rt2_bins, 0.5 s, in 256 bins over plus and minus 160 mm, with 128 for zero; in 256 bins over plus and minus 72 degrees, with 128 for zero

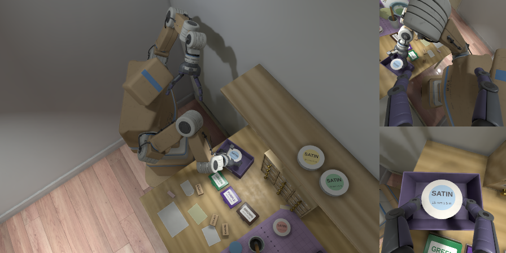R 432 -242 83, 34 40 -85, 76 -65 0, 67, tips 0 -45 146, 0 39 147. L 236 -85 464, -30 -64 -71, -94 6 34, 126, tips 0 75 146, 0 -74 147. Camera 446 -732 1518, -16 42 -89, 99 3 -16

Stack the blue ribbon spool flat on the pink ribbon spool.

0 162 70 151 128 127 97 153 128 129 129 128 126 128 128 128 128 128 128 128 0 128 128 128 128 128 128
